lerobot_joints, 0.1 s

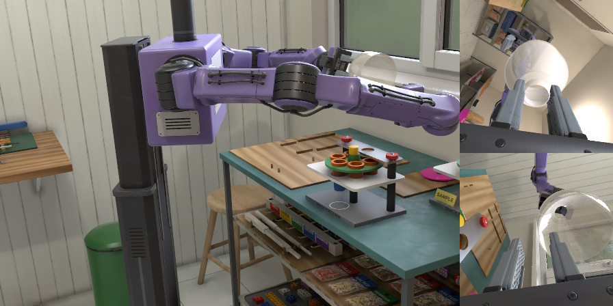R joints 95 28 62 54 55 -114 20, 561 -81 322, -42 91 -1, 0 1 100, 36. L joints 62 67 115 125 -34 -12 -126, 499 54 379, 42 -91 0, 35 17 92, 32. Torso joints 723. Base. Camera 324 -1486 634, -11 95 -30, 99 10 -7
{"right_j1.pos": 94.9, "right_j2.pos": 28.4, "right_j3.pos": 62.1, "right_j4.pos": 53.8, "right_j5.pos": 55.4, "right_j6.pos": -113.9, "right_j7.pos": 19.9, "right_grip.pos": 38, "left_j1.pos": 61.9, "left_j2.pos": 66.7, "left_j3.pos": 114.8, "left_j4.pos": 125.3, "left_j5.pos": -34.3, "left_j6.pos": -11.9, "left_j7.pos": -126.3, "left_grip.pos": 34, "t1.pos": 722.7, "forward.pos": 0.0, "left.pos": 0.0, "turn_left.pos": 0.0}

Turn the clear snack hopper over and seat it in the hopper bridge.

{"right_j1.pos": 96.2, "right_j2.pos": 28.3, "right_j3.pos": 61.2, "right_j4.pos": 57.9, "right_j5.pos": 53.7, "right_j6.pos": -108.8, "right_j7.pos": 16.5, "right_grip.pos": 38, "left_j1.pos": 61.7, "left_j2.pos": 66.7, "left_j3.pos": 115.0, "left_j4.pos": 125.4, "left_j5.pos": -34.2, "left_j6.pos": -11.9, "left_j7.pos": -126.4, "left_grip.pos": 24, "t1.pos": 722.7, "forward.pos": 0.0, "left.pos": 0.0, "turn_left.pos": 0.0}
